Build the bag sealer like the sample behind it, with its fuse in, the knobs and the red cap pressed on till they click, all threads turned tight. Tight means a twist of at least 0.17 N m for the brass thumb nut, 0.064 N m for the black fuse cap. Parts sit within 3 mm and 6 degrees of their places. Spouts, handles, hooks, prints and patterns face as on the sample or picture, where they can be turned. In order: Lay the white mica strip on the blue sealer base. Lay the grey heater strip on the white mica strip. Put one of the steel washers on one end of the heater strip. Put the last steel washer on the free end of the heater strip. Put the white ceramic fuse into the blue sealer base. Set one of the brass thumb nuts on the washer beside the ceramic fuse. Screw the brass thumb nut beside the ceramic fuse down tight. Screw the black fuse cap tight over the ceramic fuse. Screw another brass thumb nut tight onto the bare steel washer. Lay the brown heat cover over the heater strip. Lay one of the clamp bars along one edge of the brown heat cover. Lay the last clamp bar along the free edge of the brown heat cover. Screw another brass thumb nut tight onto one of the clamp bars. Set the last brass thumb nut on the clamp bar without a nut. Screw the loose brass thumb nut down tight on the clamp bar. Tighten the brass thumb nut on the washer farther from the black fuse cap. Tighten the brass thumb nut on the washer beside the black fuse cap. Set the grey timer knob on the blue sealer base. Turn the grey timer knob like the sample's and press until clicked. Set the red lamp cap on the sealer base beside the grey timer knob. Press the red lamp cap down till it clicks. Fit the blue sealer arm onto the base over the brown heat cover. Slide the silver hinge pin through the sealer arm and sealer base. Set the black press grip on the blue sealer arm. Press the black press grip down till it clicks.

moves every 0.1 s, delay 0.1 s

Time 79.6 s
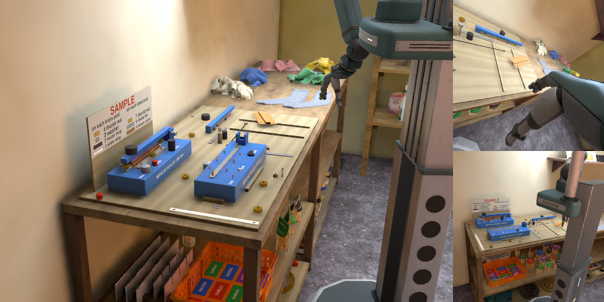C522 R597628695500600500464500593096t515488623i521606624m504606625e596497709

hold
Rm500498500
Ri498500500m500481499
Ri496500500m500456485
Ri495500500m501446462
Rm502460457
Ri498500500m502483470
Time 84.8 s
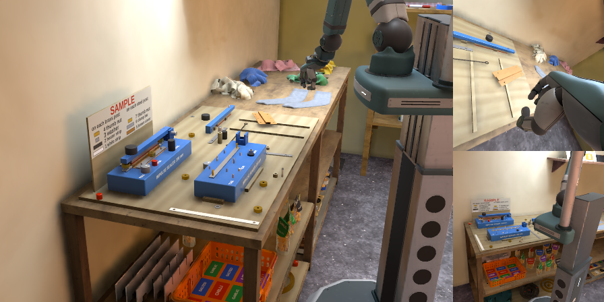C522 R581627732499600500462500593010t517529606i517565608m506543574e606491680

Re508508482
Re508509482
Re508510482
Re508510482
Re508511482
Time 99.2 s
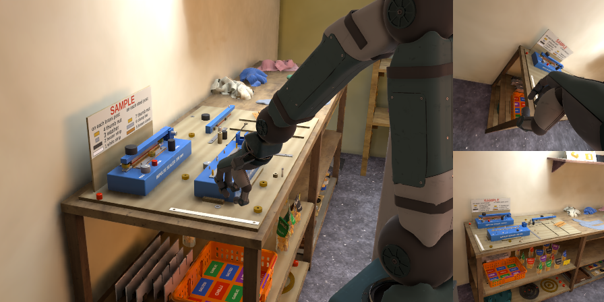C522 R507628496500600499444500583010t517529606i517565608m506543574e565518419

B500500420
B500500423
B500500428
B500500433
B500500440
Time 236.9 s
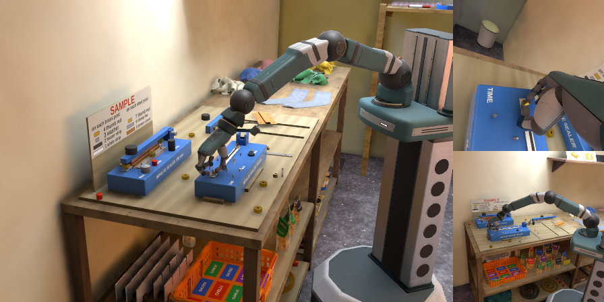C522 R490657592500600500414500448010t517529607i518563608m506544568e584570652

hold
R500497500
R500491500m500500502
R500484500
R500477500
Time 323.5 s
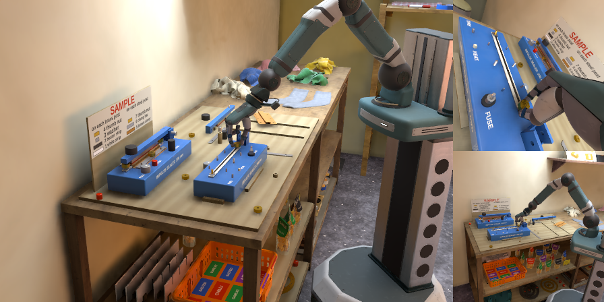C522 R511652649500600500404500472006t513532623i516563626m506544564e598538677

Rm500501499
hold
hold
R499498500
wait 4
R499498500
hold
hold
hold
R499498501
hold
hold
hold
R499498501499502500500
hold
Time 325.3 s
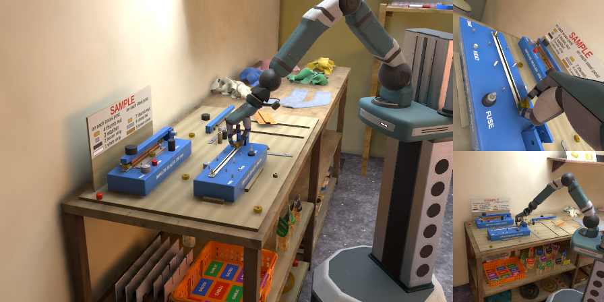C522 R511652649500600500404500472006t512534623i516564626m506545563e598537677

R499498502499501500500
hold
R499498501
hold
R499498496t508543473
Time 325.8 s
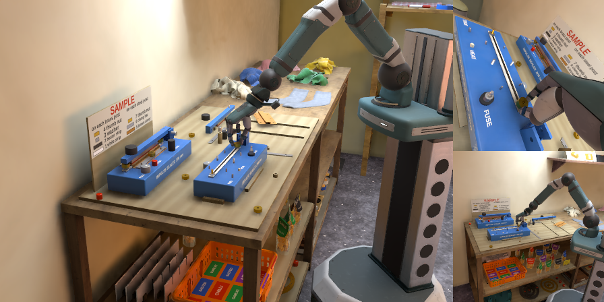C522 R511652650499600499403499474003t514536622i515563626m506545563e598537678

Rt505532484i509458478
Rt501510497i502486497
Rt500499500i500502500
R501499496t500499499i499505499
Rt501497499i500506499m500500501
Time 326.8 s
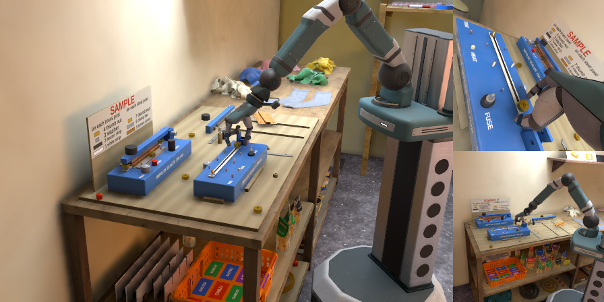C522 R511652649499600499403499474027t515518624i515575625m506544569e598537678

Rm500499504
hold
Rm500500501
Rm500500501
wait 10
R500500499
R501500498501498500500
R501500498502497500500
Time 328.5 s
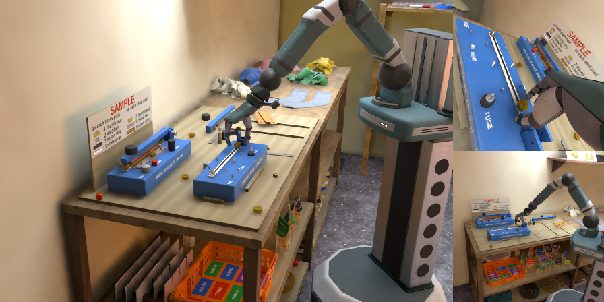C522 R511652649499600499403499474024t515520625i515574625m506543574e598537678

hold
hold
Rt500506500i500495500
hold
Rt500505500i500495500
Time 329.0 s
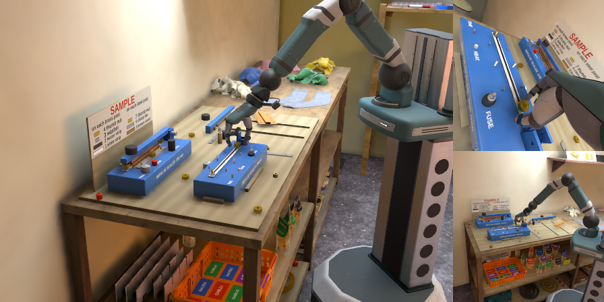C522 R511652648499600501404500471022t515521625i515573625m506543574e598537677

Rt500505500i500495500
Rt500505500i500495500
Rt500505500i500494500
Rt500505500i500497500
R500500500t500501499
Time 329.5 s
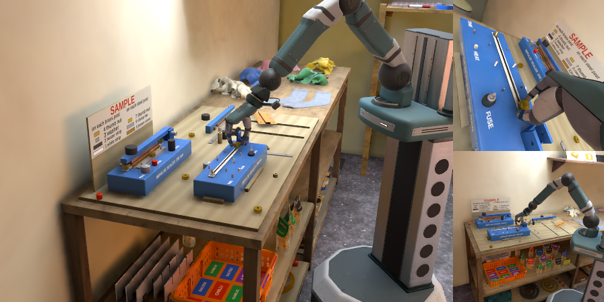C522 R511652648499600501404500471011t515529625i515566626m507543574e598537677

Rt501520493i503479493m500500498
Rt504538481i507461480m500500497
Rt507549469i511452467m500500497
Rt508548470m500500497
Rt509548470i510453468m500500497
Rm500500497
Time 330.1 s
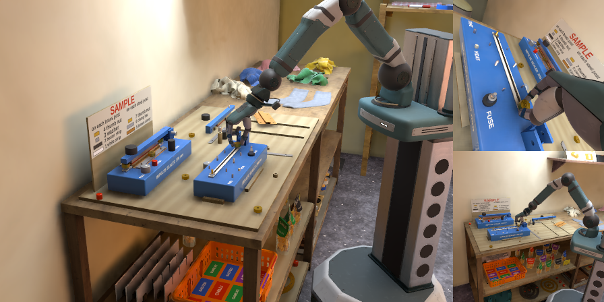C522 R511652648499600501404500471005t514533623i516564625m507543570e598537677

Rm500500497
hold
Rm500500497
hold
hold
Rm500501498
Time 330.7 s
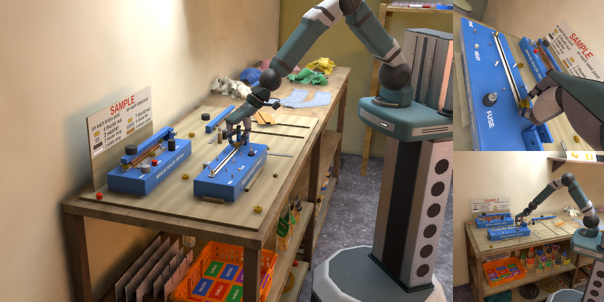C522 R511652648499600501404500471005t514534623i516565625m507543565e598537677

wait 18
R499499501
R499499501499501500500
hold
hold
R499499501
hold
hold
Rt504526489i504472489
Rt500499500i500499500
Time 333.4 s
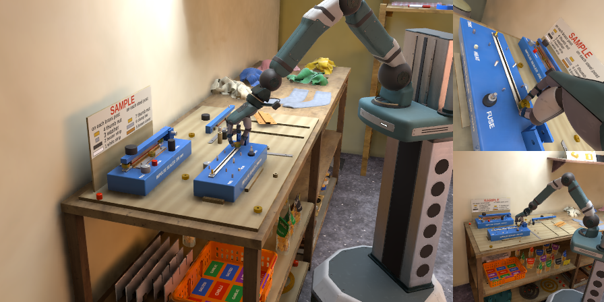C522 R511652648499600500404499472006t513534623i516565625m507544563e598537677

Rt500498500i499503500
R500500500500500500500t500497500i498504500
R500500501t500488500i499511500m500499503
Rt501487500i499511500m500500506
Rt501491500i499504500m500500506
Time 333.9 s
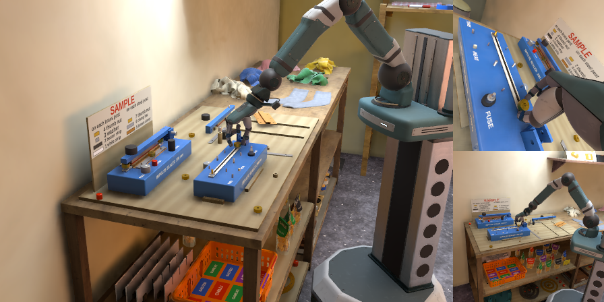C522 R511652649499600500404499472019t514524624i516573626m507544565e598537677

Rt501497501m500500506
Rt500500501i499497500m499500505
Rt500501500
Rm500500502
hold
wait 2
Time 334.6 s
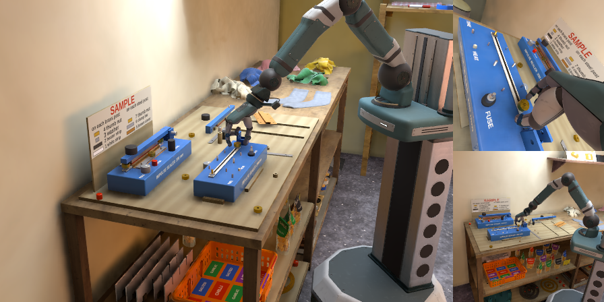C522 R511652649499600500404499472024t515520624i515574625m506544574e598537677

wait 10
R500500498501498500500
R501500498502496501500
hold
hold
hold
Rt500504500i500494500
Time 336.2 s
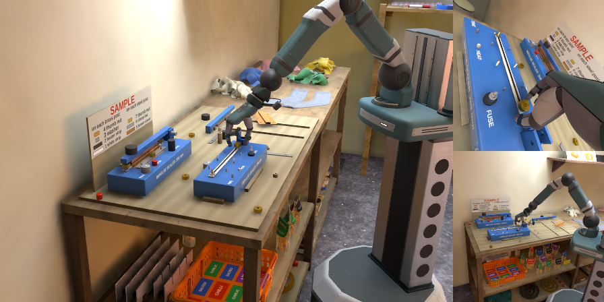C522 R511652648498600502405499469024t515520624i515574625m506544574e599537677

hold
Rt500504500i500494500
Rt500504500i500494500
Ri500494500
Rt500504500i500499499
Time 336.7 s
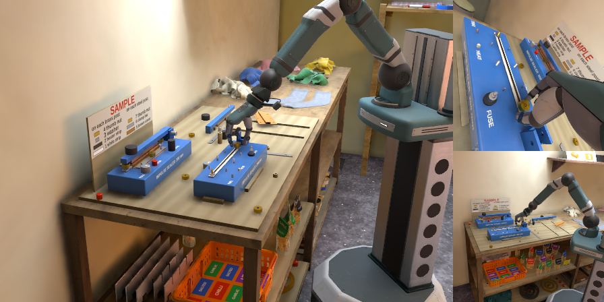C522 R511652648498600502405499469015t515525624i515567626m507544574e599537677

R500500500t500504500i500500499
Rt500504500
Rt500504500
Rt500504500i500501500
Rt500500499i500499500
Rt502519494i503480494m500500499
Rt505537482i507462482m500500497
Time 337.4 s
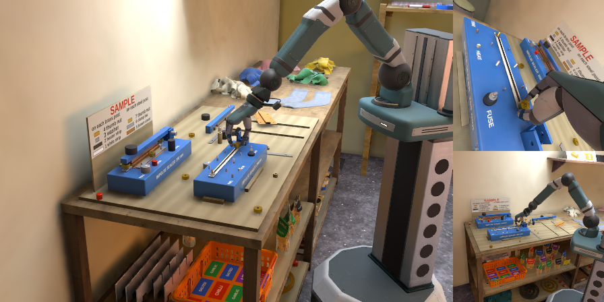C522 R511652648498600502405499469011t515530624i515567625m507544574e598537677

Rt507548471i510454470
Rm500500497
Rt509547470i510454470m500500497
Rt509547470m500500497
Rm500500497
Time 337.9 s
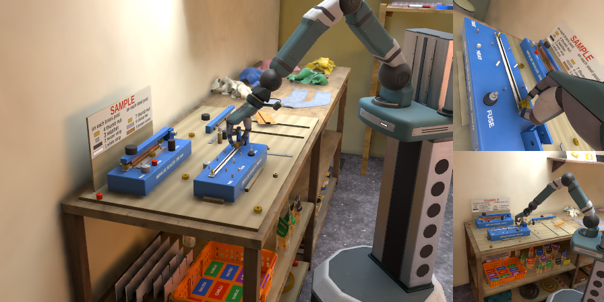C522 R511652648498600502405499469006t514533623i516564625m507544570e598537677

hold
Rm500500497
hold
Rm500500497
hold
hold
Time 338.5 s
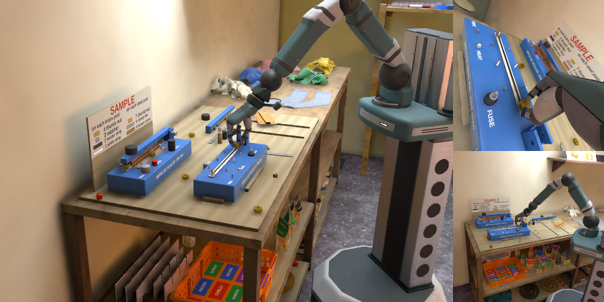C522 R511652648498600502405499469005t514534623i516565625m507544564e598537677

Rm500501499
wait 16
R499499501500501499500
R499499501499502499500
hold
hold
hold
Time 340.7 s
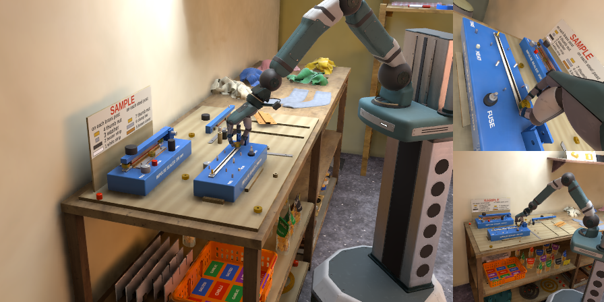C522 R511652648499600501404499471006t513534623i516565625m507545563e598537677

Rt504526489i504473489
Rt501500500i500499500
Rt500498500i497503500
Rt499497500i493505500
R500500501t500488500i497510500m500499503
Rt501487500i498511500m500499506
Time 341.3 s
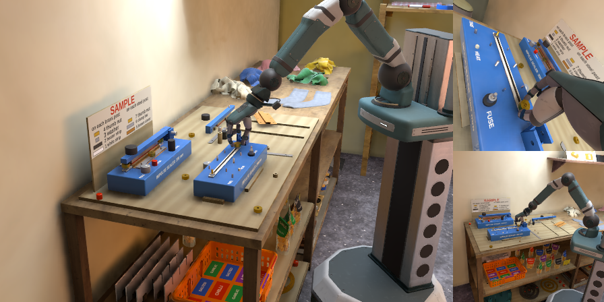C522 R511652648499600501404499471011t514530624i517567625m507545563e598537677

Rt501491500i498505500m500500506
Ri499499500m500500506
Rt501500501m500500505
Rm499499504
hold
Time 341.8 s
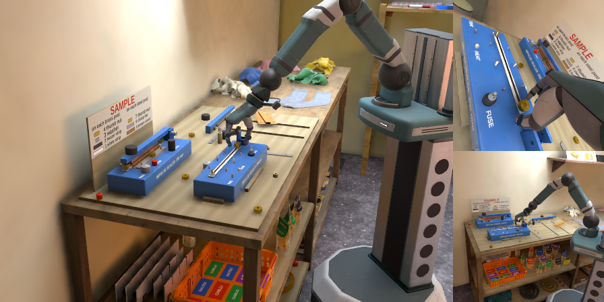C522 R511652648499600501404500471025t515519624i515574625m507544572e598537677

Rm500500501
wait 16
Rt500506500i500495500
hold
Rt500505500i500495500
Rt500505500i500495500
Rt500505500i500495500
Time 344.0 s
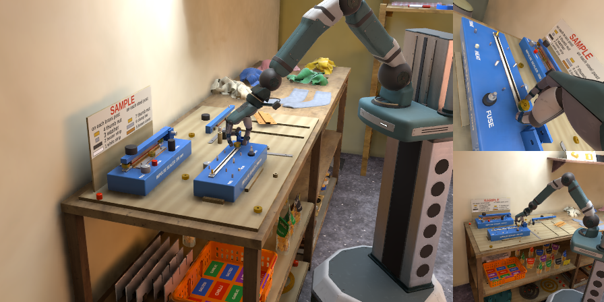C522 R511652648499600501404500471017t515525625i515569625m507543574e598537677

Rt499505500i500495500
Rt500505500i500500499
Rt500505500i500501500
Rt501509497i502489497
Rt503528488i505469488m500500498
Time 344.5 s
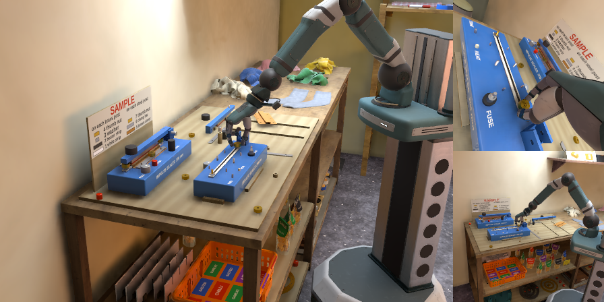C522 R511652648499600501404500471009t515531625i515568626m507543574e598537677

Rt506544475i509454474m500500497
Rt508548469i509451468m500500497
Rm500500497
Rm500500497
Rm500500497
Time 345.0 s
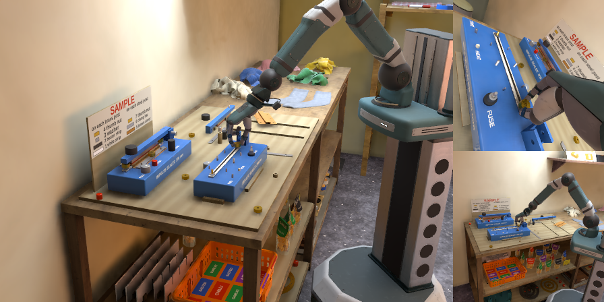C522 R511652648499600501404500471005t513535623i516565625m507544570e598537677

Rm500500497
hold
Ri510451468m500500497
hold
hold
Rm500501498
R499499501
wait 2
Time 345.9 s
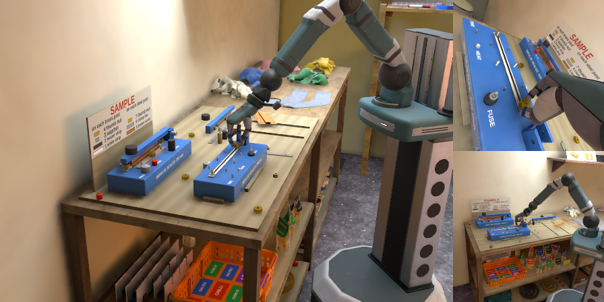C522 R512652648499600501404499471005t513535623i516566625m507545563e599537677

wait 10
R499499500
hold
hold
hold
R499499501
R499499502499502500500
R499499501
R498499501
hold
hold
Rt507536481i507460479
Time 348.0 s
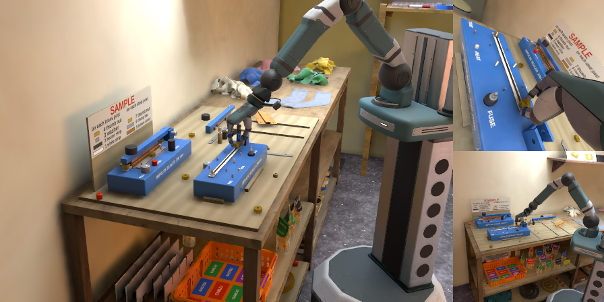C522 R512652648499600500404499472005t513535623i516566625m507545563e599537677

Rt502513496i502485496
Rt500499500i500501500
Rt500498499i500504500
Rt500497499i500506500
R500500501t501486500i500512500m500499505
Rt502485500i499507500m500498507
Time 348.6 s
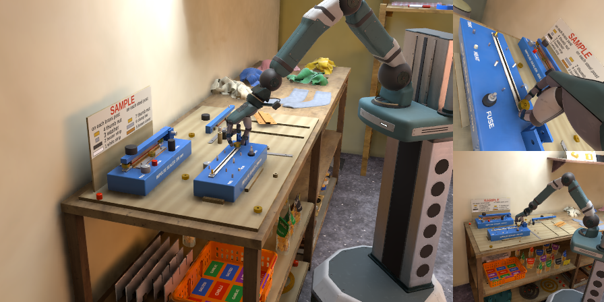C522 R511652649499600500404499472011t513531623i516570625m507545563e598537677

Rt502491501i499500500m500499507
Rt501498501m500500506
Ri500498500
hold
Rt500501500m500500501
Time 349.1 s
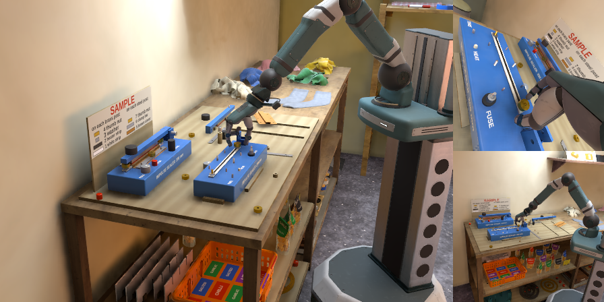C522 R511652649499600500404499472025t515519624i515574625m507543573e598537677

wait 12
R501500499501498501500
R501500498502496501500
hold
hold
hold
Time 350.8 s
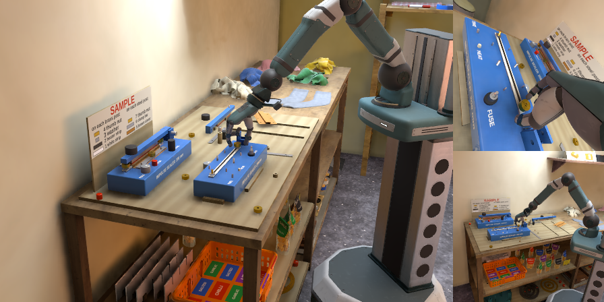C522 R511652648498600502405499469024t515519624i515574625m507543574e599537677

R498499499504495500500t500505500i500495500
R497499498507489501500
R499500497509487503500
R500500498508488504500t501506499i501494499
R501500499505493502500t500501500i500499500
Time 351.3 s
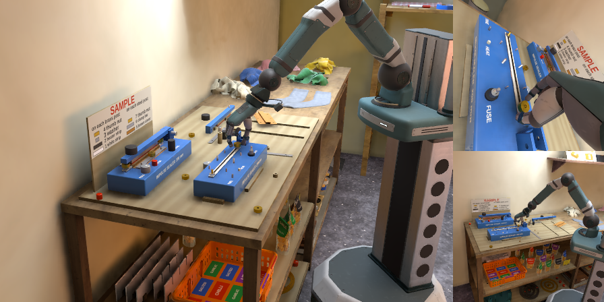C522 R511652648494599511411500455017t515524624i515569625m507543574e598537677

R500500500t501509498i501491498m500500499
Rt500499500i500502500m499500501
R500500500500500500500
Rt499496501i499505501
Ri499502501
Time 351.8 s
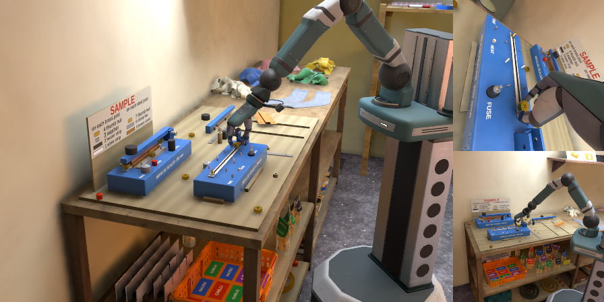C522 R511652648493599514413501451014t515526624i516568625m506543574e598537676

Rt500504500i499497500
Rt500506500i500495500
Rt500506500i500495500
Rt500499500i500495500
Rt500499500i500495500
Rt500503499i500498499
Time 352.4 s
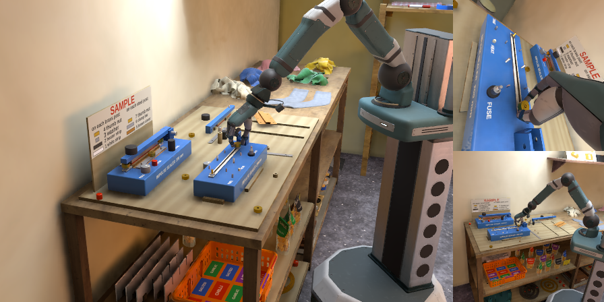C522 R511652648493599514413501452011t515527625i515564626m506543574e598537676

Rt501510498i501492498m500500498
Rt501516496i502487496m501500497
Rt501517495i502485495
Ri502485495m500500497
Rm500500497
Rm500500497
Rm500500497
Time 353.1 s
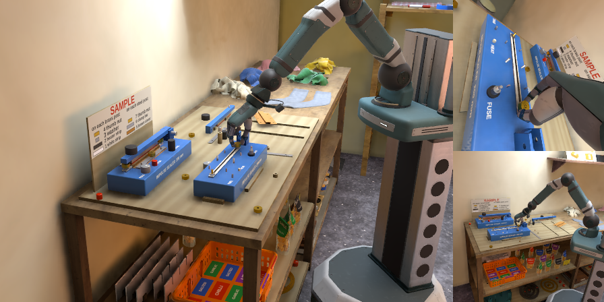C522 R511652648493599514413501452008t515530624i515562625m507543569e598537676

R500500500499501500500
R499499501496505499500t502516495m500500497
R499499502493510497500
R499500502492513496500m500500497
R499500502492513497500
R499500502495508498500
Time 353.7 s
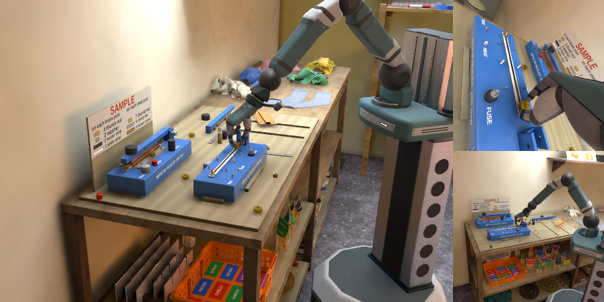C522 R511652648498600507407500463008t513530624i515562625m507543565e598537677

Rm500501499
hold
hold
R499499503496506499500t506517495m500501499
R499499504492512499500
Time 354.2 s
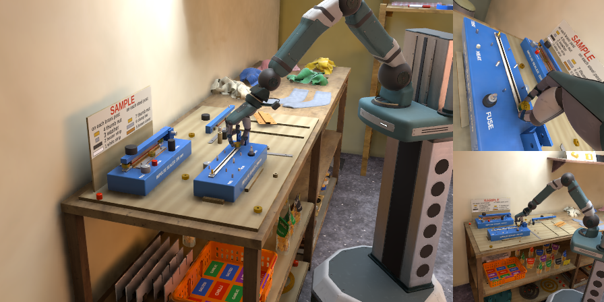C522 R511652648500600502405500470008t512530624i515562625m507544563e598538677

R499500504490514498500
R500500504491513498500
R500500503494508499500
hold
Rt509517495
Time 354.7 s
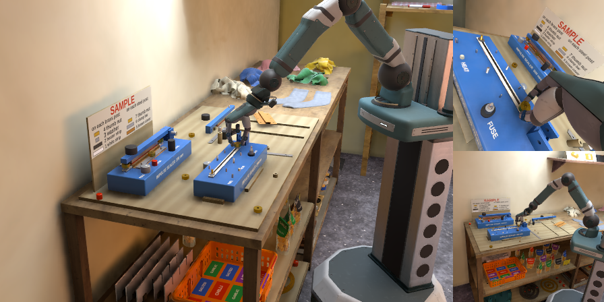C522 R511652648501599488401500489009t510530624i515563625m507545563e598537678

hold
Rt510517495i502486495
hold
R499500503499502500500
R499500504496506499500
R499500505494510499500t511517495
R500500505492511499500
R500500505492511500500
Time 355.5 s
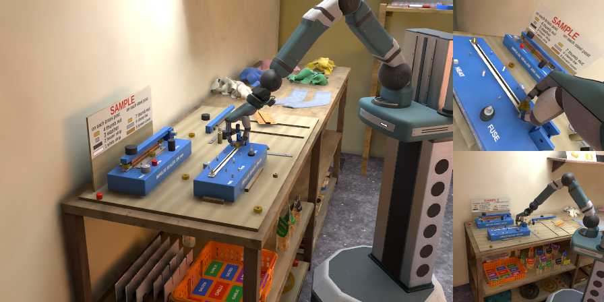C522 R510652648501598482400500497009t512530624i516563625m507545563e598537678

hold
R500500499
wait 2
R500500500
hold
R500500499
hold
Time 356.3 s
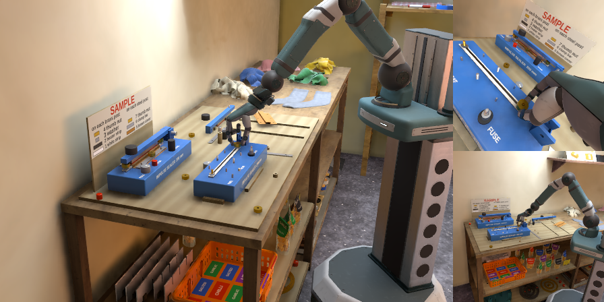C522 R511652650499597477400500505008t514531624i515562625m507545563e598537679

Rt505510498i501492498
Rt501502500i500499500
R499498498t500498500i500502500
R499495498t501496500i500503500
R500490499t501493500i500507500m500500502
R500484501500501500500t502493500i500507500m500499505
R500484501t501496500m500499506
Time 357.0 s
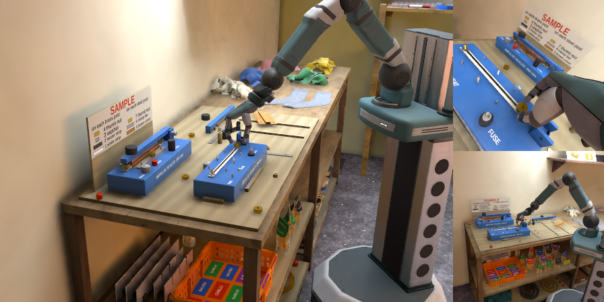C522 R511649649499597476400500505017t514524624i515568625m507545564e600536679

Rm500500506
R500498500500500500500m499500506
Rm499499505
R500499500m500500502
Rm500500502
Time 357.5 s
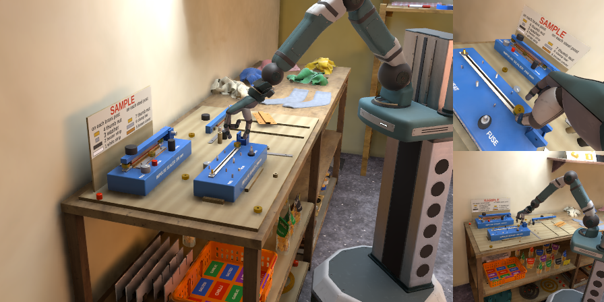C522 R511646649499597476400500506021t515521624i515572625m506543573e602534680

hold
R500500499
R500500498
hold
hold
hold
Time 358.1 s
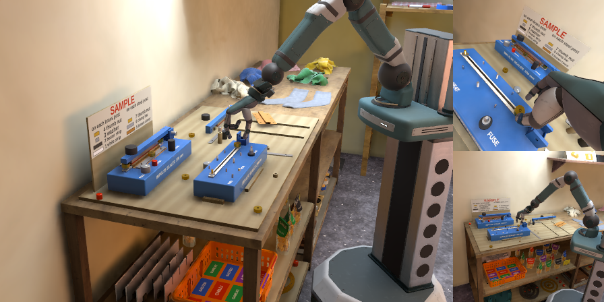C522 R510645649499597476400500505021t515521624i515572625m506544574e602534680

R499490507501500500500
R498481515502501500500
R495483530503502500500
R493492543505503500500
R491499549505503500500
